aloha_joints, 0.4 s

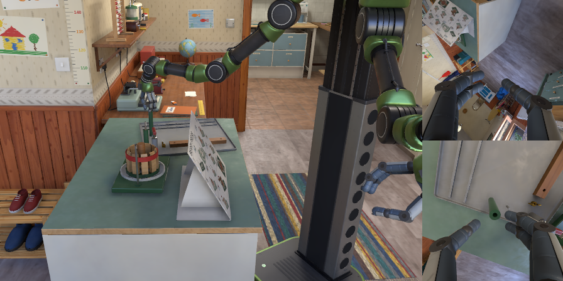R joints 52 41 54 -18 -63 -147, 476 -756 160, -1 7 -100, -15 99 7, 42, tips 0 -30 146, 12 29 147, -12 29 147. L joints 53 50 71 25 -102 -133, 574 635 395, 38 -66 -64, 30 75 -59, 30, tips 0 24 145, 12 -23 147, -12 -23 147. Torso joints 714. Base. Camera 1191 1014 790, -49 -78 -39, -85 52 2
[0.929, 0.875, 1.233, 0.434, -1.778, -2.316, 0.24, 0.000, 0.024, 0.145, 0.012, -0.023, 0.147, -0.012, -0.023, 0.147, 0.915, 0.713, 0.935, -0.310, -1.106, -2.573, 0.34, 0.000, -0.030, 0.146, 0.012, 0.029, 0.147, -0.012, 0.029, 0.147, 0.714, 0.000, 0.000, 0.000]

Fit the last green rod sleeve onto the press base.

[0.929, 0.876, 1.233, 0.434, -1.777, -2.317, 0.24, 0.000, 0.024, 0.145, 0.012, -0.023, 0.146, -0.012, -0.022, 0.146, 0.918, 0.704, 0.939, -0.309, -1.100, -2.574, 0.26, 0.000, -0.025, 0.146, 0.012, 0.024, 0.147, -0.012, 0.023, 0.147, 0.714, 0.000, 0.000, 0.001]
